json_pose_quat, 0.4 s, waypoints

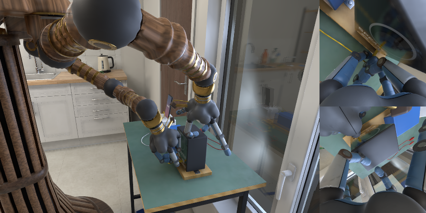R 523 -518 984, 26 22 -94, 96 -9 25, 23, tips 0 -21 162, 146 0 158, 0 22 163, -146 0 157. L 435 -475 857, 42 -16 -89, 83 -33 45, 0, tips 0 -33 117, 9 -6 178, 0 5 156, -9 -6 178. Base. Camera -67 -1021 1369, 57 75 -33, 80 -60 0
{"right": {"position": [0.523, -0.518, 0.984], "rotation": [0.008, 0.718, 0.674, 0.175], "gripper": 0.023, "thumb": [0.000, -0.021, 0.162], "index": [0.146, 0.000, 0.158], "middle": [0.000, 0.022, 0.163], "ring": [-0.146, 0.000, 0.157]}, "left": {"position": [0.435, -0.475, 0.857], "rotation": [0.190, 0.803, 0.548, 0.132], "gripper": 0.000, "thumb": [0.000, -0.033, 0.117], "index": [0.009, -0.006, 0.178], "middle": [0.000, 0.005, 0.156], "ring": [-0.009, -0.006, 0.178]}, "base": [0.000, 0.000, 0.000]}

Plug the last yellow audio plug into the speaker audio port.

{"right": {"position": [0.524, -0.517, 0.976], "rotation": [0.017, 0.716, 0.675, 0.179], "gripper": 0.034, "thumb": [0.000, -0.031, 0.169], "index": [0.145, 0.000, 0.159], "middle": [0.000, 0.022, 0.162]}, "left": {"position": [0.441, -0.476, 0.857], "rotation": [0.198, 0.803, 0.546, 0.136], "thumb": [0.000, -0.034, 0.121], "index": [-0.002, 0.010, 0.171], "middle": [0.000, 0.015, 0.148], "ring": [-0.001, 0.010, 0.172]}, "base": [0.000, 0.000, -0.001]}
